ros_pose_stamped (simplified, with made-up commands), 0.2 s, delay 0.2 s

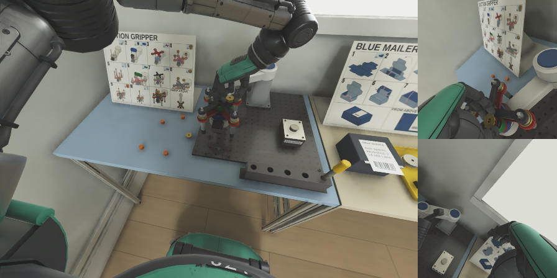R 477 -213 498, 0 -1 -100, 100 0 0, 96, tips 15 -12 123, 21 106 124, 4 106 125, -13 107 122, -28 104 102. L 516 33 192, 0 0 -100, -14 -99 0, 17, tips 16 -30 124, 24 -62 125, 5 -62 125, -10 -43 56, -22 -42 51. Base. Head 11 45. Camera 138 15 483, 59 14 -80, 19 -98 -3
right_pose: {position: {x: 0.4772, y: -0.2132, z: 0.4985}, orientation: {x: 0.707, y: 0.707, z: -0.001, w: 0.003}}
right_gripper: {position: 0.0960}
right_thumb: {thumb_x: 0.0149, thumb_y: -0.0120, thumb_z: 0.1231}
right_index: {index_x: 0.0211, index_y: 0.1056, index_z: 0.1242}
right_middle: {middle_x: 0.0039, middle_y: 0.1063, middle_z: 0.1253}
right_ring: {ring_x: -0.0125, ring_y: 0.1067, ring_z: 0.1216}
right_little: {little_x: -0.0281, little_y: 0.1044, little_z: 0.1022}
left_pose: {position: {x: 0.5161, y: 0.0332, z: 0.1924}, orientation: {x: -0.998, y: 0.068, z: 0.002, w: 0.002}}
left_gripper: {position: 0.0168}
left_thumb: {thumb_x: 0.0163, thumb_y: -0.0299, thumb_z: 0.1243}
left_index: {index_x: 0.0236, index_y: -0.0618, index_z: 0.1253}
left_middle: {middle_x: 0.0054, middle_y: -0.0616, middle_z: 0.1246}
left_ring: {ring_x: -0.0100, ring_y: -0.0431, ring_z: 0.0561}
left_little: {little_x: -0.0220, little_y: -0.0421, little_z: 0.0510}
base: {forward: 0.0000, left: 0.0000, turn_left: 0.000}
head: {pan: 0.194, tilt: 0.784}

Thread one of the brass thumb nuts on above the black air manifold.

right_pose: {position: {x: 0.4778, y: -0.2129, z: 0.4981}, orientation: {x: 0.707, y: 0.707, z: -0.001, w: 0.002}}
left_pose: {position: {x: 0.5163, y: 0.0350, z: 0.1914}, orientation: {x: -0.859, y: 0.512, z: 0.001, w: 0.003}}
left_gripper: {position: 0.0023}
left_thumb: {thumb_x: 0.0179, thumb_y: -0.0474, thumb_z: 0.1187}
left_index: {index_x: 0.0219, index_y: -0.0519, index_z: 0.1221}
left_middle: {middle_x: 0.0054, middle_y: -0.0541, middle_z: 0.1216}
left_ring: {ring_x: -0.0102, ring_y: -0.0426, ring_z: 0.0560}
left_little: {little_x: -0.0216, little_y: -0.0421, little_z: 0.0509}
